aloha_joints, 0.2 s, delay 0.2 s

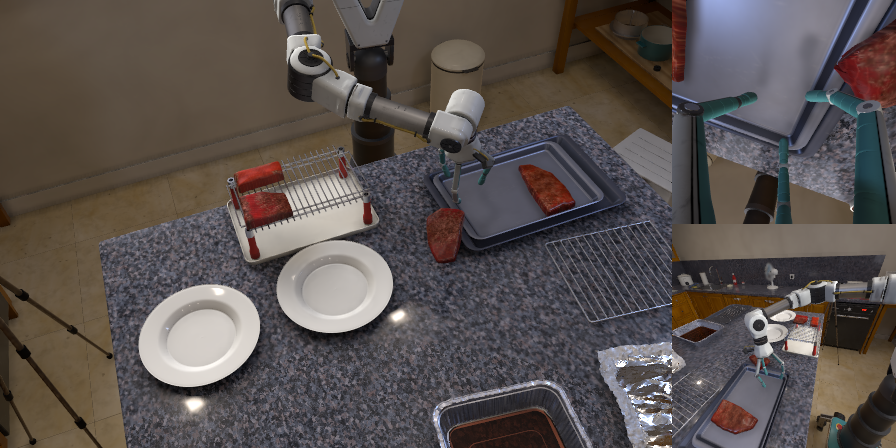R joints 83 6 -98 65 -81 80 -31, 503 137 34, -19 10 -98, -4 -100 -9, 83, tips 0 -50 200, 41 17 199, -43 24 200. Torso joints 452. Base. Camera 1710 -300 1258, -68 6 -73, 16 98 -7
[1.452, 0.109, -1.707, 1.138, -1.408, 1.397, -0.536, 0.47, 0.000, -0.050, 0.200, 0.041, 0.017, 0.199, -0.043, 0.024, 0.200, 0.452, 0.000, 0.000, 0.000]

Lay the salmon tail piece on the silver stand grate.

[1.452, 0.188, -1.709, 1.186, -1.411, 1.402, -0.556, 0.55, 0.000, -0.050, 0.200, 0.049, 0.041, 0.199, -0.043, 0.024, 0.200, 0.451, 0.000, 0.000, 0.000]
